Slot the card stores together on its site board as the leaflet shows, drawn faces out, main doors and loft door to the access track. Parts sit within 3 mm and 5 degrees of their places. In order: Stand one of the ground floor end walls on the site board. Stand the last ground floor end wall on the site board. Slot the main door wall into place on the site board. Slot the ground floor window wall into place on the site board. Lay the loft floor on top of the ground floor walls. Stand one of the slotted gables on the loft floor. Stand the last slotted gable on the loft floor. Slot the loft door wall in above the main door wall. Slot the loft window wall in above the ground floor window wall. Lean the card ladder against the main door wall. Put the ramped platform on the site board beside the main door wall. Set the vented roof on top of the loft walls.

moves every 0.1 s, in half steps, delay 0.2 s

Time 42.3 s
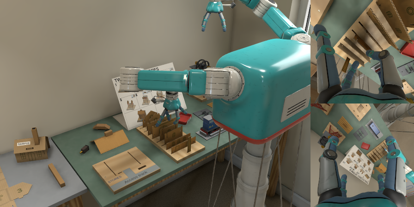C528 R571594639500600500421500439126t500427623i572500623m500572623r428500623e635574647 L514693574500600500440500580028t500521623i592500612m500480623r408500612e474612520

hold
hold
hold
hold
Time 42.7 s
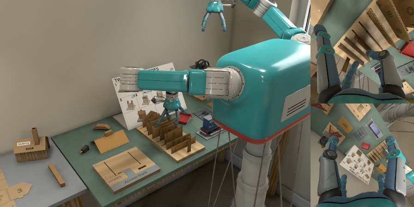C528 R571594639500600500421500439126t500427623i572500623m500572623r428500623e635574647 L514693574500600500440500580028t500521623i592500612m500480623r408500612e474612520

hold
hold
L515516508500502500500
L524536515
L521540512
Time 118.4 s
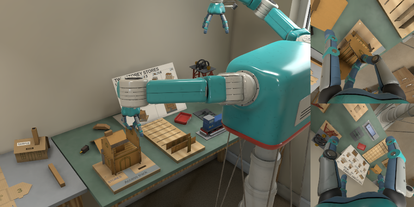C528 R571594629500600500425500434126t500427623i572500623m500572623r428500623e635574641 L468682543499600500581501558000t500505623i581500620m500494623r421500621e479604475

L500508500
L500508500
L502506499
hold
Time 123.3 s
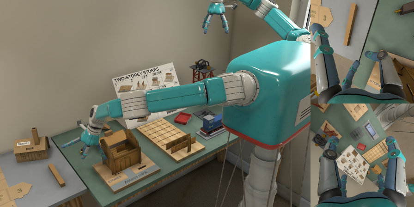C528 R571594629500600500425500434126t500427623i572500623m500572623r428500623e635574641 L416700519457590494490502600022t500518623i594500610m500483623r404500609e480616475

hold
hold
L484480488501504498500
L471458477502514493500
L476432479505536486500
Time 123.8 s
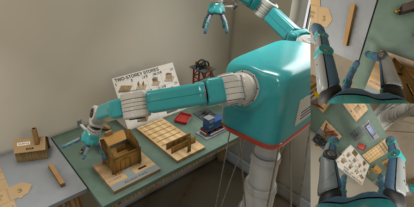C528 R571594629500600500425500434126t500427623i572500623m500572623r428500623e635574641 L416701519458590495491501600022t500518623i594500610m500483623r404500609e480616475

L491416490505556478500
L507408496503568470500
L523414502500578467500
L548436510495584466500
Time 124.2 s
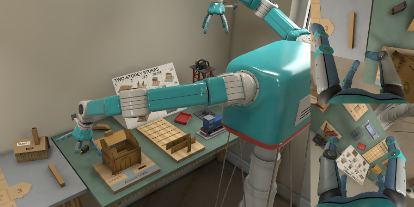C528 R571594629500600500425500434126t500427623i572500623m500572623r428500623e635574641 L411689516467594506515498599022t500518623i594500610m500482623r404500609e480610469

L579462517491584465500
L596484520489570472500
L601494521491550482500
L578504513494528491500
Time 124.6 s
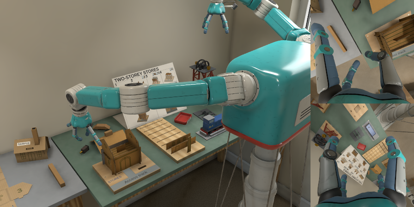C528 R571594629500600500425500434126t500427623i572500623m500572623r428500623e635574641 L419676518495599514560492579022t500518623i594500610m500482623r404500609e480607470

L543516505497510497500e502492493
L517518502
L506510500
hold
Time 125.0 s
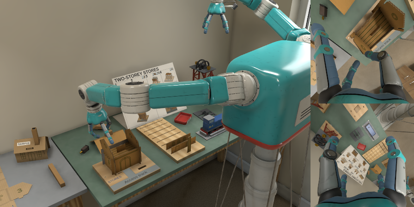C528 R571594629500600500425500434126t500427623i572500623m500572623r428500623e635574641 L438677522510599507581487557022t500518623i594500610m500483623r404500609e480605467

hold
hold
hold
L502514499t500495500i502500498m500504500
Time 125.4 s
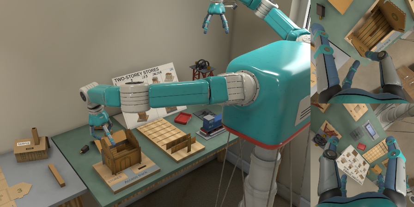C528 R571594629500600500425500434126t500427623i572500623m500572623r428500623e635574641 L439678522511599507581487557022t500518623i594500610m500482623r404500609e480605467

L504528499
L503532497499500498500t500495500m500505500
L501524498t500495500m500505500
L500512500t500495500m500505500
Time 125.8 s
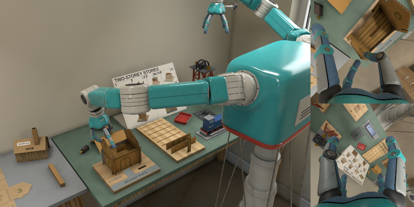C528 R571594629500600500425500434126t500427623i572500623m500572623r428500623e635574641 L439682522511599507581487558015t500513623i594500611m500485623r404500609e480606467

Lt500495500m500505500
L501498498t500495500m500505500
Lt500495500m500505500
Lt500496500m500506500
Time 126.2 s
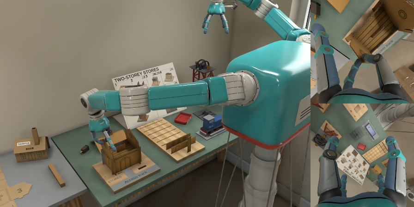C528 R571594629500600500425500434126t500427623i572500623m500572623r428500623e635574641 L439685522511599507581486558004t500508623i594500611m500490623r404500609e480608468

Lt500498499m500503498
L502498499t500495496i501500499m500508494r501500501
Lt500491494i498500501m500513491r504500504
Lt500491494i496500504m500514491r507500506
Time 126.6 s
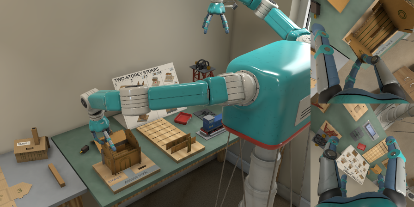C528 R571594629500600500425500434126t500427623i572500623m500572623r428500623e635574641 L439685522511599507581486558000t500506624i594500611m500493624r404500609e480608468

Li495500504
L502496499i496500503m500513492r506500504
L502494499499500502500i496500503r505500504
L502494501499500504500r504500503
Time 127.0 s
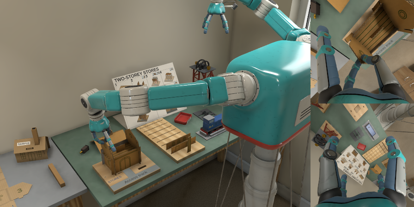C528 R571594629500600500425500434126t500427623i572500623m500572623r428500623e635574641 L439685522511599507581486558000t500505623i589500615m500493623r410500614e480608468

L504494501497500505500r506500504
L504496501497500505500r503500502
L505496503497500505500
L504496501497500505500
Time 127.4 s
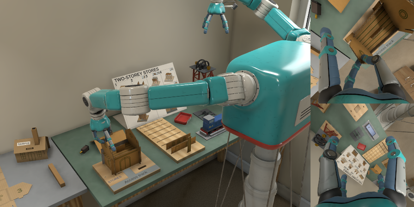C528 R571594629500600500425500434126t500427623i572500623m500572623r428500623e635574641 L439685522509599506581489558000t500505622i586500617m500493623r414500617e480607468

L504496501497500505500
L504498501497500505500
L505498503497500505500
L505496503497500505500
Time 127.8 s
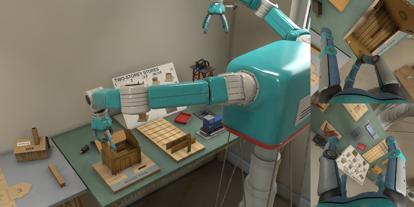C528 R571594629500600500425500434126t500427623i572500623m500572623r428500623e635574641 L440685523505600503581494558000t500505622i585500617m500493623r416500618e480606468

L505496503497500505500i499500500r501500500
L504498501497500503500
L506498500497500503500r502500501
L506498500497500505500i496500502r504500502
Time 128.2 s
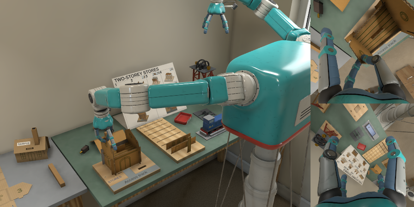C528 R571594629500600500425500434126t500427623i572500623m500572623r428500623e635574641 L441684523502600501581498558000t500505622i584500618m500493623r417500619e480606468

L504500501497500505500i494500503r505500502
hold
Li495500502r503500502
Li496500502r503500501
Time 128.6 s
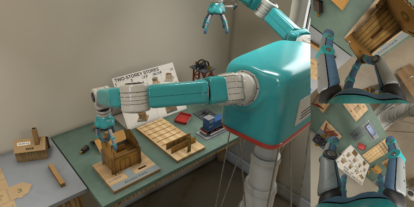C528 R571594629500600500425500434126t500427623i572500623m500572623r428500623e635574641 L441685524499600499581501558000t500505622i581500619m500493623r420500620e480606468

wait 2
Lt500496498i500500499m500507497r499500500
L502496499t500499500i501500499m500501500r498500500
L502494499t500502500m500499500
L499490498t500503499m500497499
L499474498t500504499m500496499
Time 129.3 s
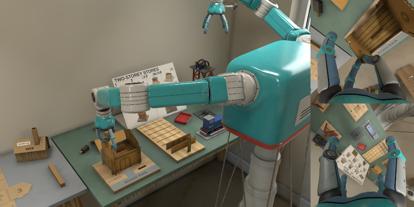C528 R571594629500600500425500434126t500427623i572500623m500572623r428500623e635574641 L442685524499600499581502558000t500506623i576500621m500492623r423500622e480606468

L504454501t500509500i506500497m500492500r495500497
L522440515503500497500t500509501i512500493m500492501r490500494
L545440530504500493500i512500493r489500493
L570458548508500490500i513500492r489500493
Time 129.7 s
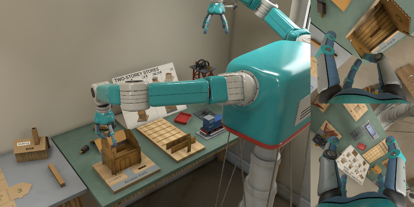C528 R571594629500600500425500434126t500427623i572500623m500572623r428500623e635574641 L442678524499600499581501558012t500512623i579500620m500487623r421500621e480603467

L588482560509500487500i509500494r489500492
L586506558509500487500t500501500i506500495
L568522546507500488500i503500497r495500496
L542528526i503500497
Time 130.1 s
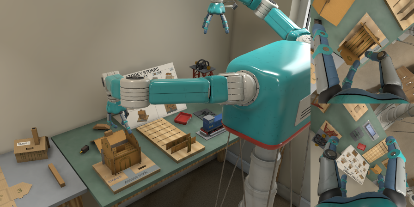C528 R571594629500600500425500434126t500427623i572500623m500572623r428500623e635574641 L457672535507600505581492558021t500517623i594500611m500483623r408500612e481600467

L517524510i502500498
L507516502r499500499
L502508499
Li502500498
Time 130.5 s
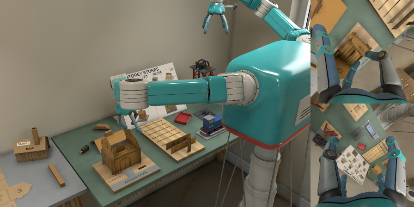C528 R571594629500600500425500434126t500427623i572500623m500572623r428500623e635574641 L465678541511599507581487558022t500518623i592500612m500483623r404500609e480604470

Li502500498
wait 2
L501512498t500495500i506500495m500506500
L501528498502500499500
L501532498t500495500i506500495m500506500
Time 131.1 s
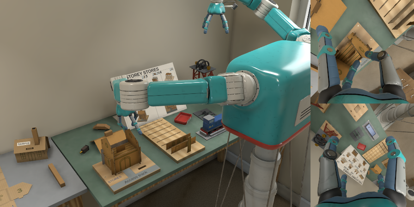C528 R571594629500600500425500434126t500427623i572500623m500572623r428500623e635574641 L465678541511599507581487558022t500518623i590500614m500483623r405500610e480604471

L499524498t500495500m500506500
L499512498t500495500m500506500
Lt500495500m500506499
Lt500495500m500507499
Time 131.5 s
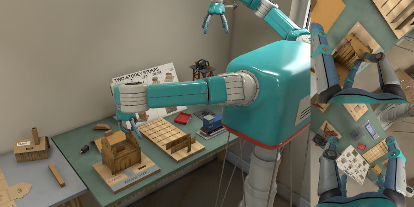C528 R571594629500600500425500434126t500427623i572500623m500572623r428500623e635574641 L465685541511599508581486557010t500512623i596500609m500489624r405500610e480607471

Lt500495500
Lt500498499m500504498
Lt500495496i499500501m500509494r501500500
Lt500491494i496500504m500514491r503500503
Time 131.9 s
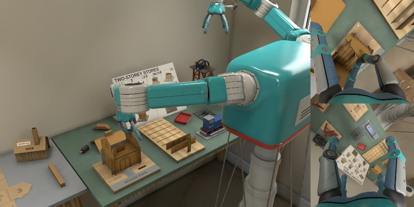C528 R571594629500600500425500434126t500427623i572500623m500572623r428500623e635574641 L465685540511599508581486557000t500507624i596500609m500494624r405500610e480608471

Lt500491494i493500506m500513491r506500505
Lt500490494m500513492r506500504
L502492499i494500504r506500504
L502488499499500502500t500491495i495500504r504500503
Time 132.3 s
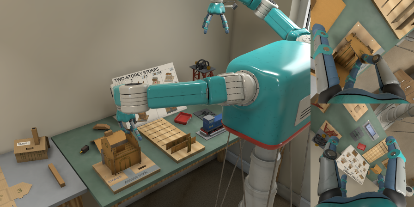C528 R571594629500600500425500434126t500427623i572500623m500572623r428500623e635574641 L465685540511599508581486557000t500507623i592500612m500495623r409500613e480608471

L504490501497500505500i496500503r506500504
L507494502495502505500i494500504
L507496504496502507500i497500502r502500501
L507496504494500508500r501500501e497492513
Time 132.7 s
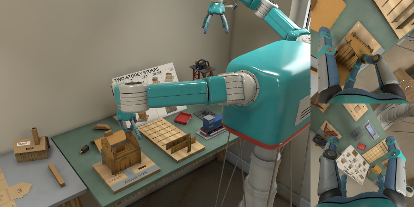C528 R571594629500600500425500434126t500427623i572500623m500572623r428500623e635574641 L465684541509599506581489558000t500507623i587500616m500495623r416500618e480607471

L507498504494498508500
L507496504496500507500
L507498502495500505500i499500500r499500499
L504496501497500505500
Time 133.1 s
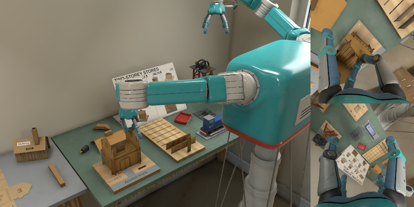C528 R571594629500600500425500434126t500427623i572500623m500572623r428500623e635574641 L466684542503600502581496558000t500507623i584500618m500495623r417500619e479606474

L504498501497500503500
L504498501499500502500i496500502r497500498
hold
L502496499i495500503
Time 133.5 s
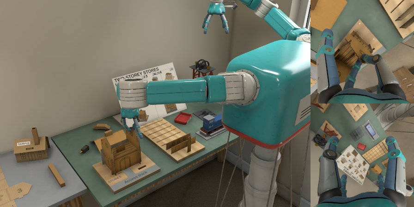C528 R571594629500600500425500434126t500427623i572500623m500572623r428500623e635574641 L467684542501600500582500558000t500507623i582500619m500495623r420500620e479606475

hold
hold
L501498498
L501502498
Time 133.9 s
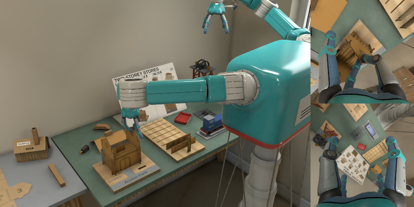C528 R571594629500600500425500434126t500427623i572500623m500572623r428500623e635574641 L467684543500600500582500558000t500507623i577500621m500495623r418500620e479606475

L501504498501500502500
L500506500
L502504499
hold
L501498498
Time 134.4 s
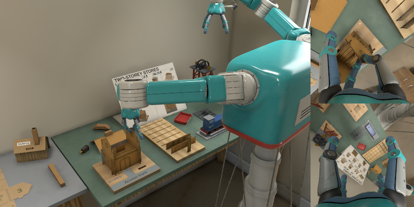C528 R571594629500600500425500434126t500427623i572500623m500572623r428500623e635574641 L467685542499600500582501558000t500507623i577500622m500495623r418500620e479606475

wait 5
L501500498
hold
hold
L501498498t500493496m500510494r498500499
L501496498t500498499m500503499r499500500
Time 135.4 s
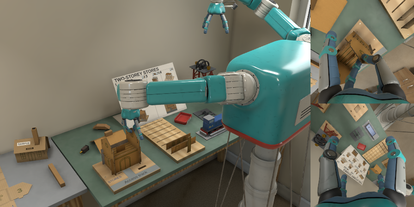C528 R571594629500600500425500434126t500427623i572500623m500572623r428500623e635574641 L467685542499600500582501558000t500507623i577500622m500495623r418500619e479606475

Lt500501500m500499500
L502492499t500502500m500498500
L502472499t500503500m500497500
L506452500500496500500t500504500m500496500r499500500
L531440508498480499500t500509500i509500495m500490500r494500496
L564442516495460495500t500507500i511500494r490500493
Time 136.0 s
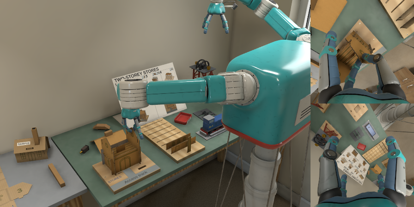C528 R571594629500600500425500434126t500427623i572500623m500572623r428500623e635574641 L467683542499600500582500558003t500509623i577500622m500493623r419500620e479605475

L595458525494440493500t500505500i510500494r492500495
L615484530493428489500i507500495m500496500r491500493e498496540
L617518527493422487500r493500494
L610550525495418487500i508500493
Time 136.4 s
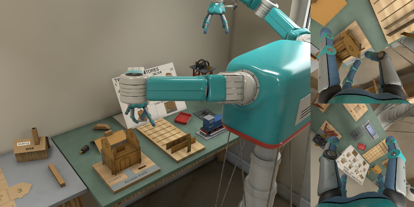C528 R571594629500600500425500434126t500427623i572500623m500572623r428500623e635574641 L480673546502600498563500578019t500517623i587500616m500484623r411500615e479601477

L594576521497418488500i508500493r497500497
L586590519499420488500i508500493r497500497
L581596518501422487500r497500497
L577596517503424487500i506500495
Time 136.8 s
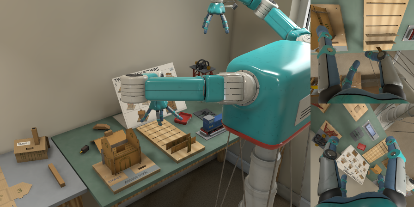C528 R571594629500600500425500434126t500427623i572500623m500572623r428500623e635574641 L503682552512599498510500599021t500517623i590500613m500483623r407500611e479607486

L568588515503430489500i503500497
L557574512504442493500i503500497
L536556505503464495500e510544508
L515538500501484498500i503500497
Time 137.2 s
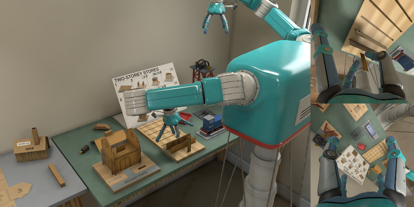C528 R571594629500600500425500434126t500427623i572500623m500572623r428500623e635574641 L519703556519598508457501590022t500517623i595500610m500483623r407500612e481623491

L504518501
L502506499
L499500498
hold
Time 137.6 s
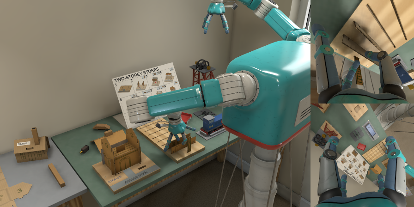C528 R571594629500600500425500434126t500427623i572500623m500572623r428500623e635574641 L524712557520597513442501582022t500517623i594500611m500483623r407500612e482630492

hold
hold
L500508500t500495500i503500498m500505500
L500520500501498502500
L501522498t500495500m500505500
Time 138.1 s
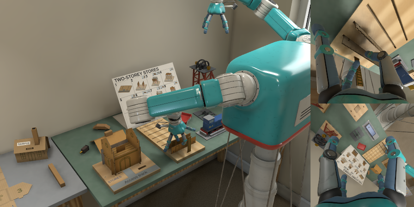C528 R571594629500600500425500434126t500427623i572500623m500572623r428500623e635574641 L524712557519597513442501582022t500517623i594500611m500483623r407500612e483630492

L501516498t500495500m500505500
Lt500495500m500505500
L500500500t500495500m500505500
L500498500t500495500m500506500
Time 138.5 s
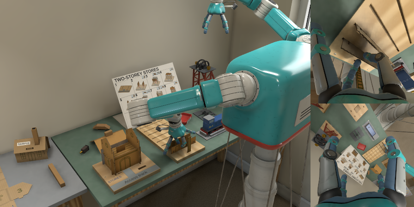C528 R571594629500600500425500434126t500427623i572500623m500572623r428500623e635574641 L524717557519597513442500581011t500512623i596500609m500488623r407500612e483633492

Lt500495500m500506500
hold
Lt500496497i499500501m500506496r497500497
Lt500493495i495500504m500511492r499500499
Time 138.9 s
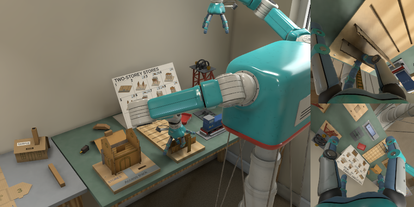C528 R571594629500600500425500434126t500427623i572500623m500572623r428500623e635574641 L524717557519597513442500581001t500507624i596500608m500492624r407500612e484633492

Lt500491493m500514490r503500502
L502494499i495500504r504500503
L501472498t500491495i495500504r504500503
L495448495i495500504m500513492r502500502
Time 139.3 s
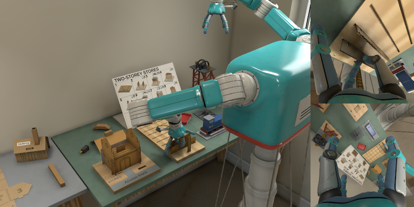C528 R571594629500600500425500434126t500427623i572500623m500572623r428500623e635574641 L524717557519597513442500581000t500505623i593500611m500494623r409500613e484633492

L469428483i494500504r501500501
L442418470i494500504
L428414461i494500504
L422414456i494500503
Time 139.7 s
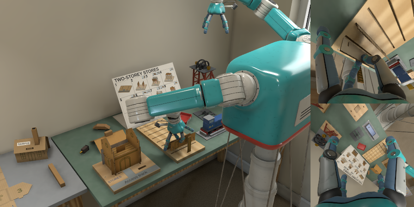C528 R571594629500600500425500434126t500427623i572500623m500572623r428500623e635574641 L521708556518597513442500581000t500505623i587500616m500494623r415500617e481627489

L422414456e498426428
L420414457i496500502r501500500e503428433
L416420454i495500502e510438437
L409430452
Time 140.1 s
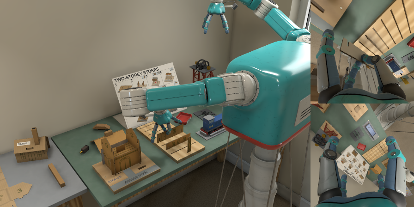C528 R571594629500600500425500434126t500427623i572500623m500572623r428500623e635574641 L505690547518597513442500581000t500505623i580500620m500494623r415500617e479611474

L401450447500500500500
L396468444
L394484441
L394494443
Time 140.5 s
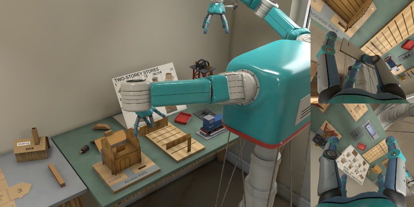C528 R571594629500600500425500434126t500427623i572500623m500572623r428500623e635574641 L485676537519597513442500581000t500505623i576500621m500494623r419500620e482600461

L406498448
L420500457
L449508472
L478516485
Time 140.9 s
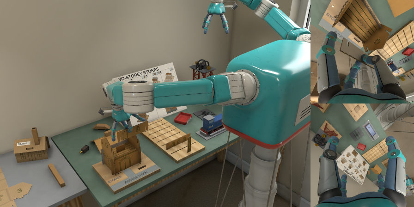C528 R571594629500600500425500434126t500427623i572500623m500572623r428500623e635574641 L463674525519597513442501581000t500505623i575500622m500494623r420500620e484599456

L495514495
L498506499
hold
hold
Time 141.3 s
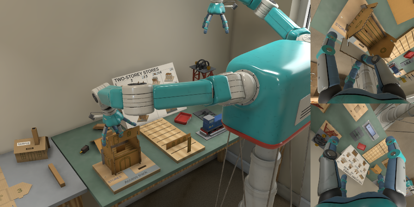C528 R571594629500600500425500434126t500427623i572500623m500572623r428500623e635574641 L456677521519597513442501581000t500505623i575500622m500494623r420500620e483601457

hold
L502498499
L501504498499500498500
L501508498
L501508498499500498500
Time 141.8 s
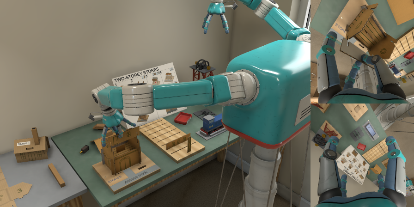C528 R571594629500600500425500434126t500427623i572500623m500572623r428500623e635574641 L456677521519597513442501581000t500505623i575500622m500494623r420500620e483601457

L502508499499500498500
L502508499
L502506499
L499504498
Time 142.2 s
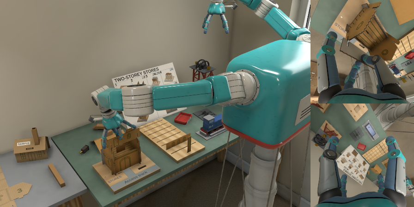C528 R571594629500600500425500434126t500427623i572500623m500572623r428500623e635574641 L456679520521597512442502581000t500505623i575500622m500494623r420500620e483603458

L499504498
hold
L502500499
hold
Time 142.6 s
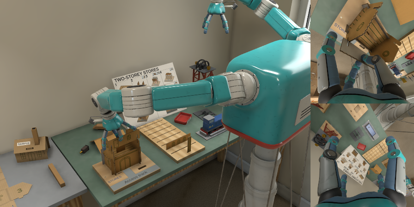C528 R571594629500600500425500434126t500427623i572500623m500572623r428500623e635574641 L456681520521597512442502581000t500505623i575500622m500494623r420500620e483603458

hold
hold
L501512498
L501526498
L501530498
